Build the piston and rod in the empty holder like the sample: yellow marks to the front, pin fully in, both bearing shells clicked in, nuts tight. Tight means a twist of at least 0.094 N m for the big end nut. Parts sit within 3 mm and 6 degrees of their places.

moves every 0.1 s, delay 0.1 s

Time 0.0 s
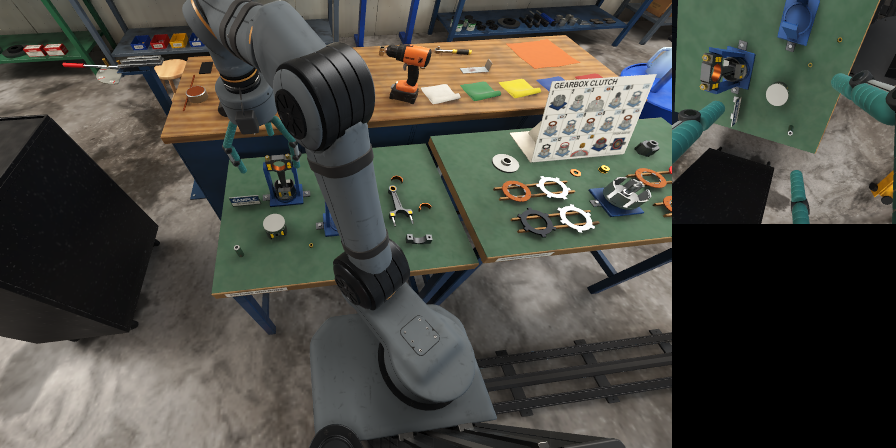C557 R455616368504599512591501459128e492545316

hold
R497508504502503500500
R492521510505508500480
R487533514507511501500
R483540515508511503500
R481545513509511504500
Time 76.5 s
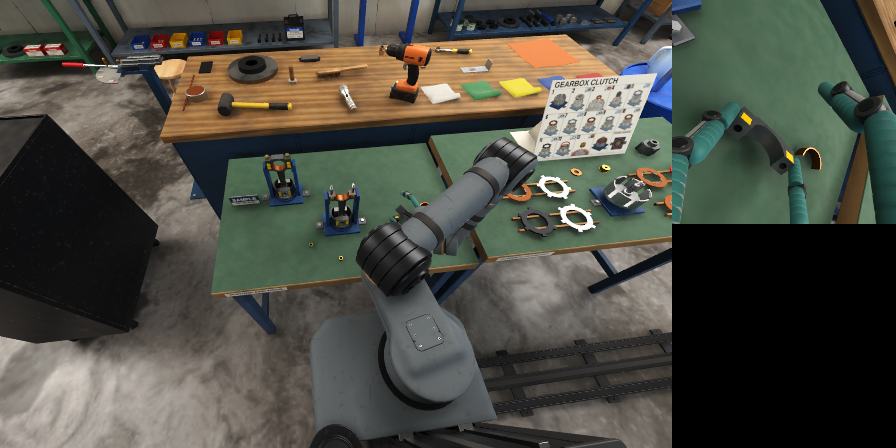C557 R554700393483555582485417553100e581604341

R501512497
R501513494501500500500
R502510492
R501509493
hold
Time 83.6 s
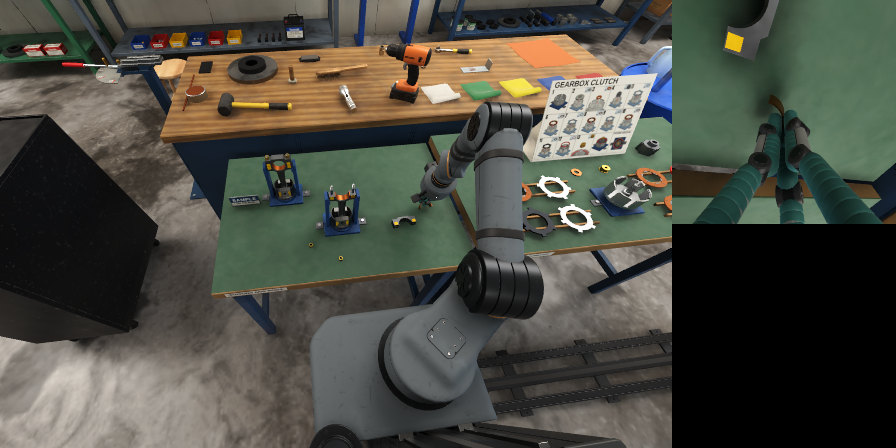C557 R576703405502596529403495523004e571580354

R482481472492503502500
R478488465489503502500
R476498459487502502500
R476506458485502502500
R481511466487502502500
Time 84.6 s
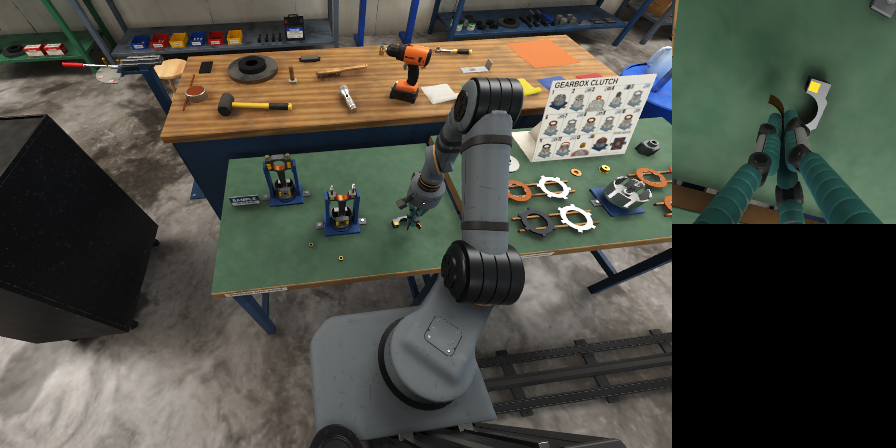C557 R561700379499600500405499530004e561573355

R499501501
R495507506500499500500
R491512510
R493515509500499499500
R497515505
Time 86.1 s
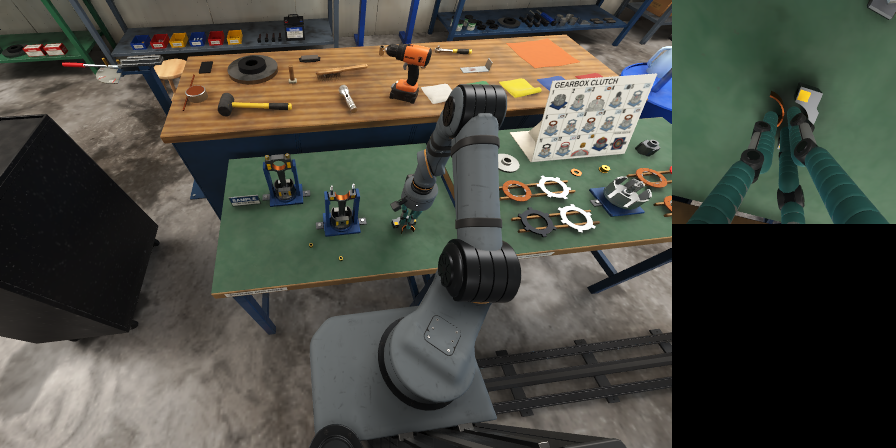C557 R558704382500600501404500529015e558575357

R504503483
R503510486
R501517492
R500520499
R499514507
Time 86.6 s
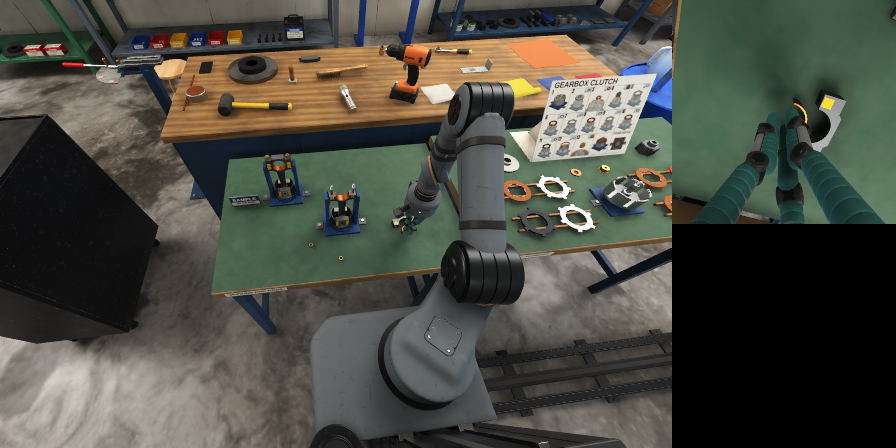C557 R559708375500600500405500530008e560579359

R497505512
R497500515
R497500515
R497500515
R497498514
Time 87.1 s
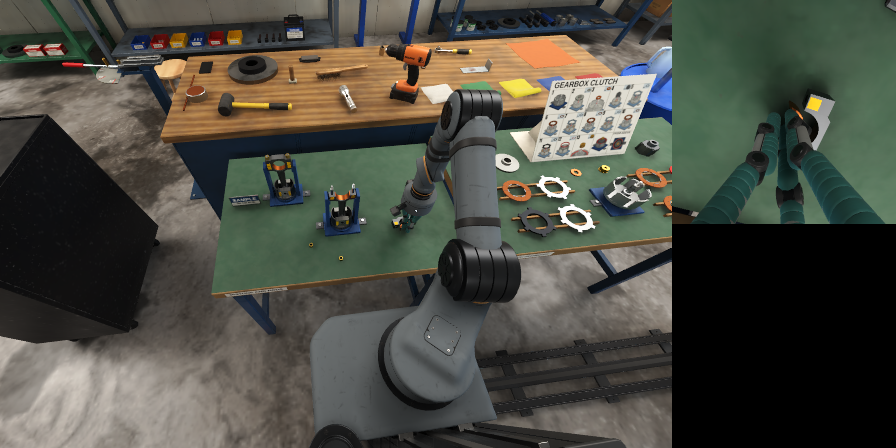C557 R558711382500600500404500530008e558582361

R499491508
R499484501
R500483499
R499486502500500500528
R498492508
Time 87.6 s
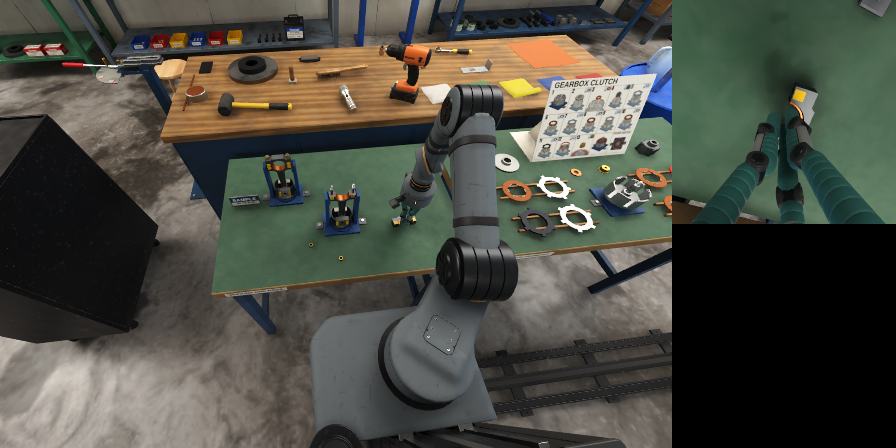C557 R557705384500600500405500530008e557577359

R498496511
R499499507
hold
hold
hold
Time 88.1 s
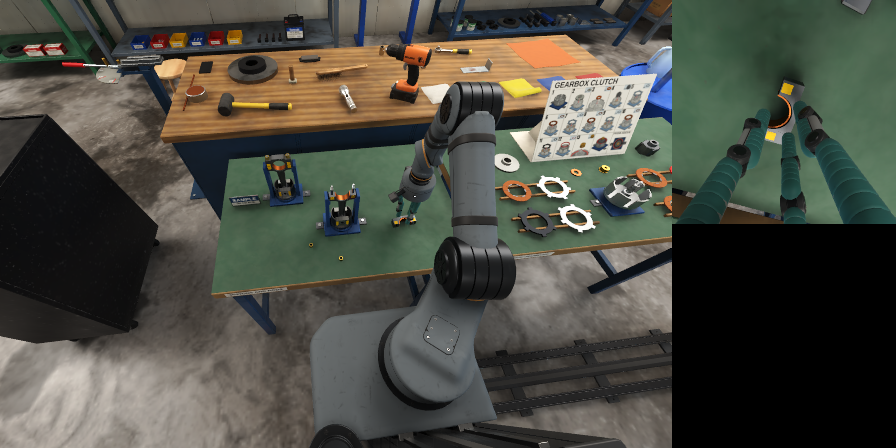C557 R557703388500600500405500530036e557577360

hold
hold
R498506508501501501500
R497513514501502501500
R498518511500502500500
R499518505
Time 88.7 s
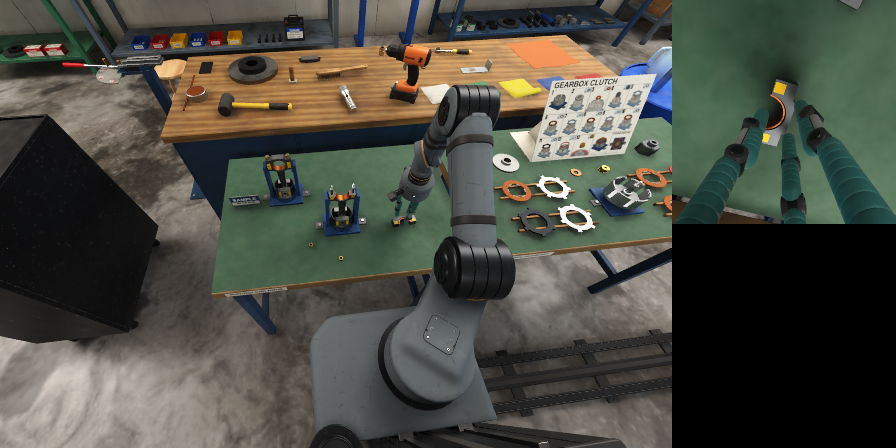C557 R556707391499600500405499532036e556582363

R500511501
R500504500
hold
R500500500500500500464
hold
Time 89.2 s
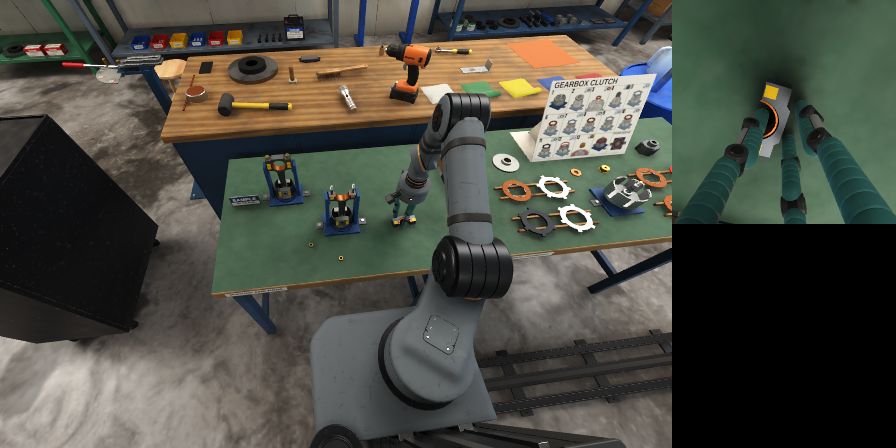C557 R555711392500600500405500532036e556585364

hold
hold
hold
hold
hold
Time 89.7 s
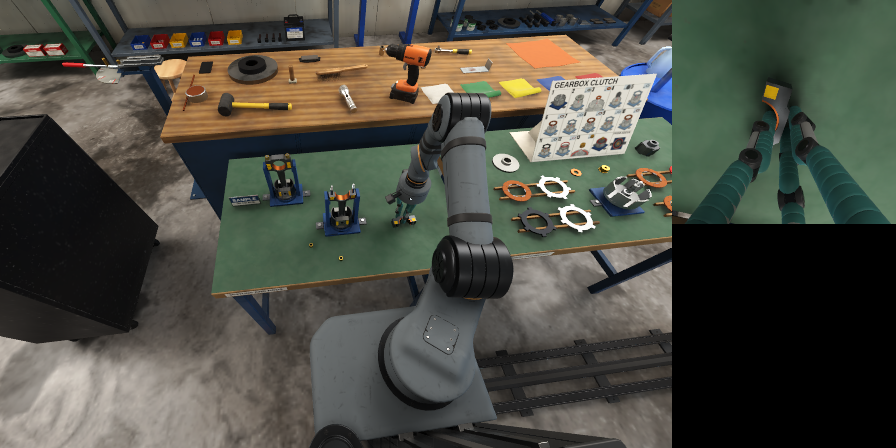C557 R556711392500600500405500532017e556585364

hold
hold
hold
R498488503502500500500
R496474508505502501500
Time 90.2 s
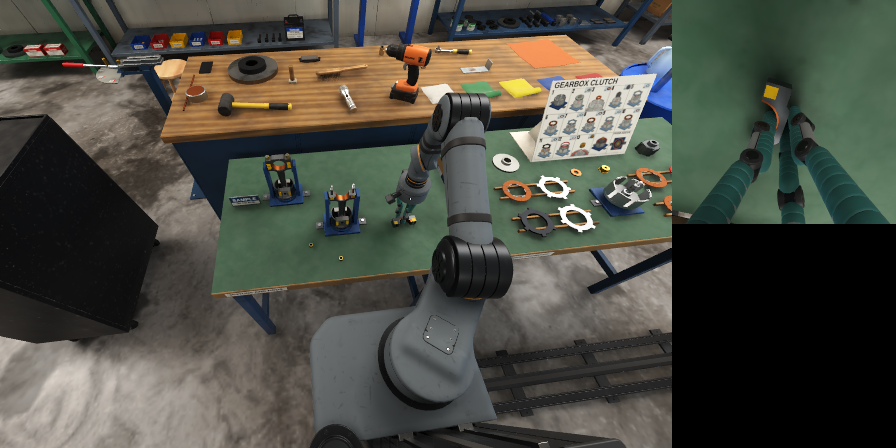C557 R556710391500600500405500532016e556583363

R491462517512504502500
R486455525518507503500
R482449531522508504500
R480447534523509504500
R476446531523510505500
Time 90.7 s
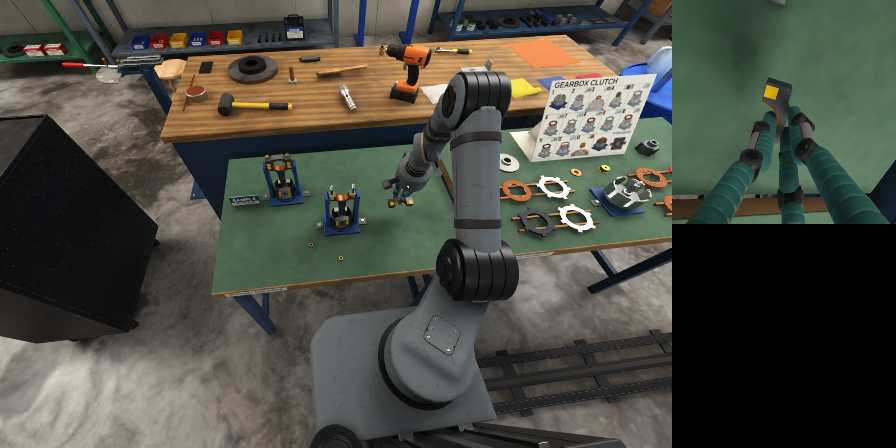C557 R549688404496595531410484540016e553565350

R471446528522512507500
R465447522519513510500
R461451515515513511500
R456456507513512511500
R455463500513510509500
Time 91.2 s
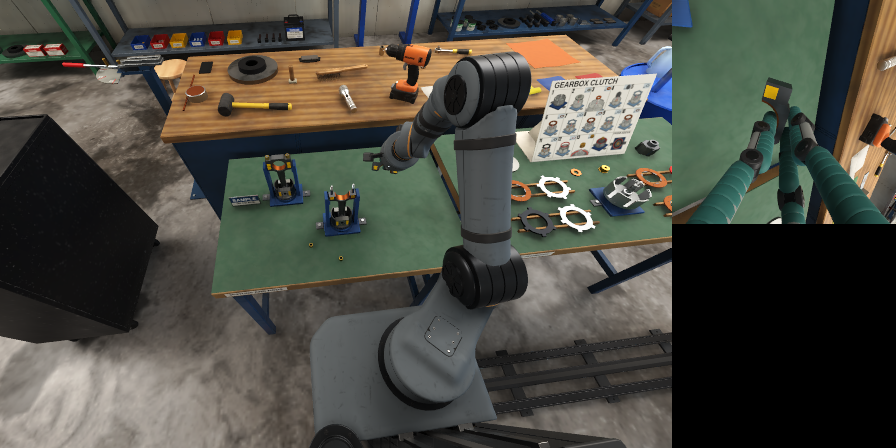C557 R530660416494578563426455549016e544553336

R457471491516507506500
R461478485518505503500
R468485482519502499500
R474491481519500495500e462516494
R478495479520498493500
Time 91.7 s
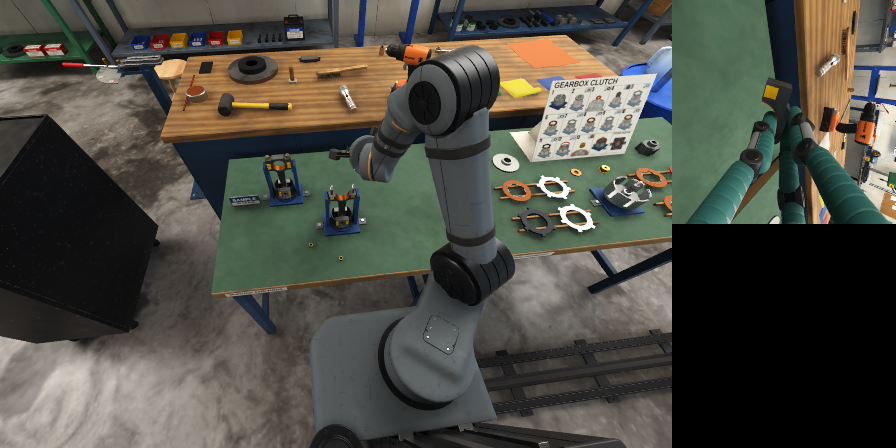C557 R510647409496554584434436538016e526554329

R482497477519497491500
R483499475519495490500
R485501474519495490500
R488504470519494489500
R490506467519494489500
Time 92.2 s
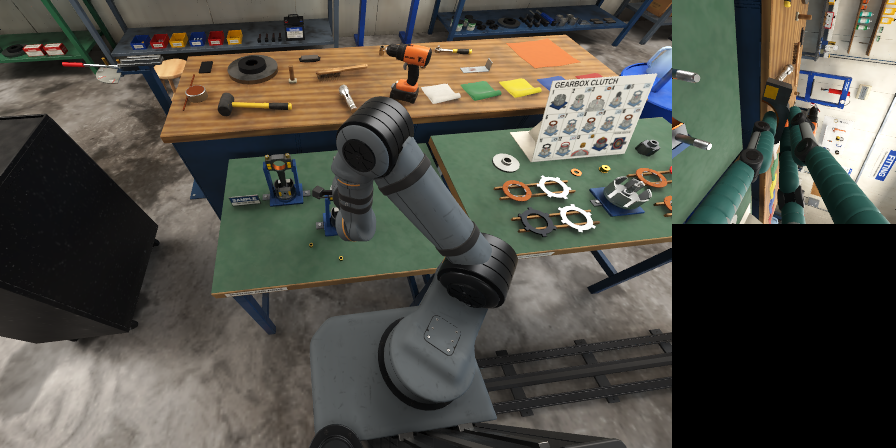C557 R501646395494522597422439509016e503574323

R492507468517495490500
R494507473514496492500
R497505484508497496500
hold
hold
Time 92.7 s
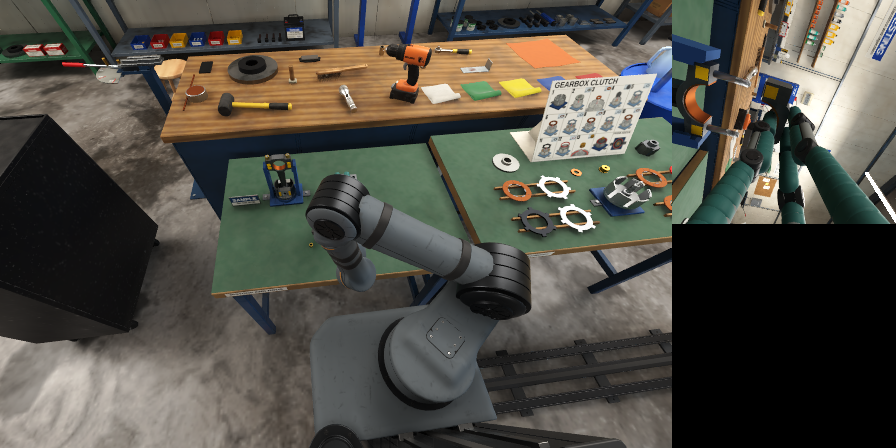C557 R498649382488499599414450489016e496593313

R500499501
hold
hold
R500501501
R501502503
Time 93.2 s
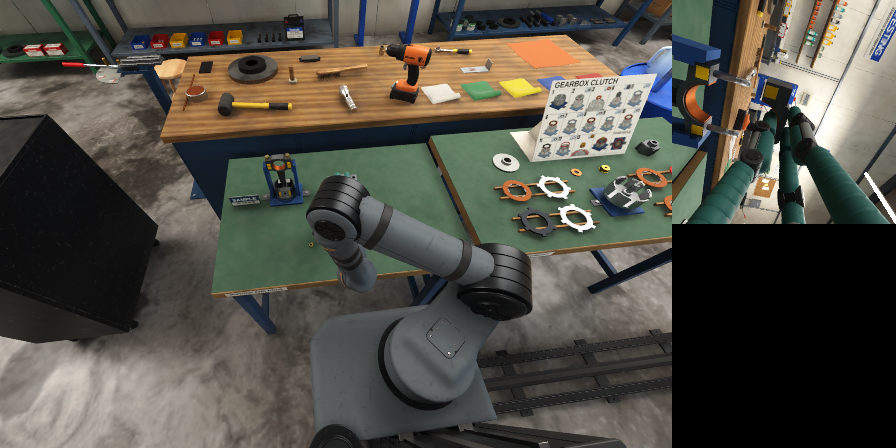C557 R498649382488499599414449489016e496592313

R501503504
R501504504499499500500
R501504504
R502504504
R501504503
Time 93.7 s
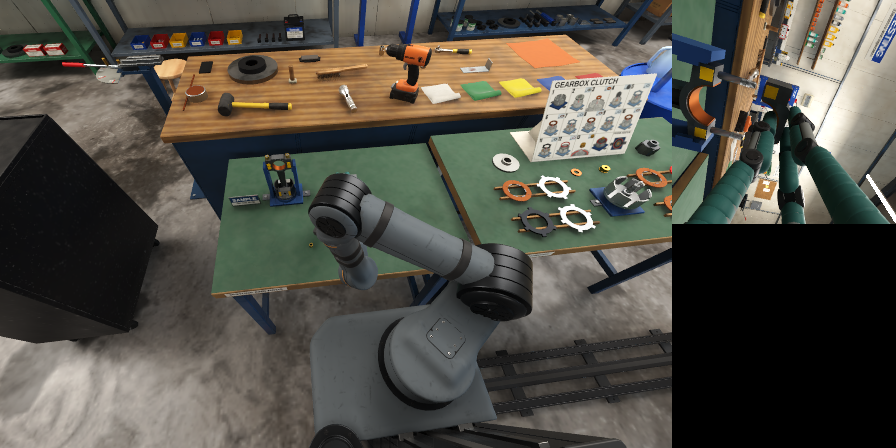C557 R499651384487500599415449489016e497594316

R500505501
R500505500
R500505499
R501506499
R500506500
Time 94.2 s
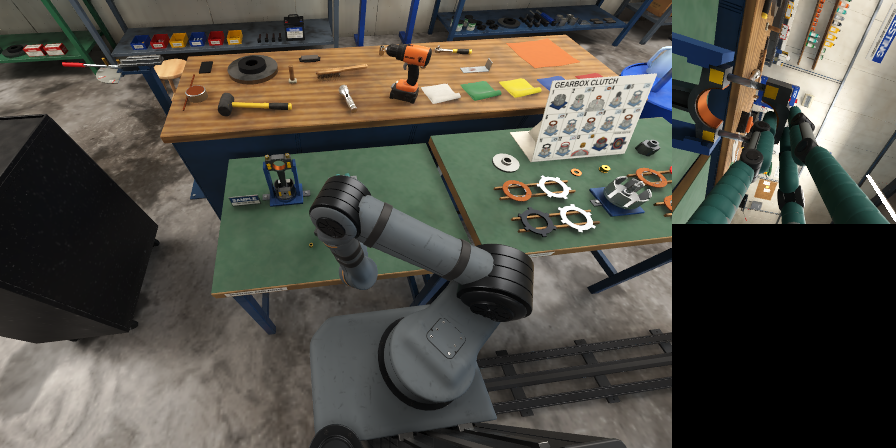C557 R499654385487500599415449489016e497597317

R500505500500499500500
R500505500
R500506500
R500506500
R500505500
